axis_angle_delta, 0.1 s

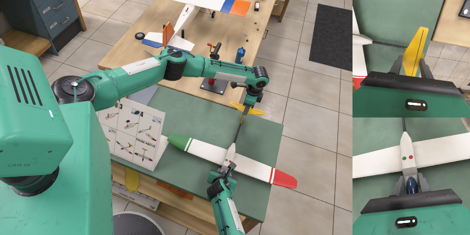R 572 190 21, 39 59 -70, 83 -56 0, 37. L 748 446 126, 0 0 -100, 56 83 0, 47. Base. Camera 275 -209 1065, 11 57 -81, 98 -19 0

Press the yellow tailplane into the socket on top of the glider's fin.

right position: 0.0 0.0 0.0; rotation: 0.73 -0.68 0.06 0.2; gripper: 2.6
left position: 0.1 0.4 -0.1; gripper: 3.6
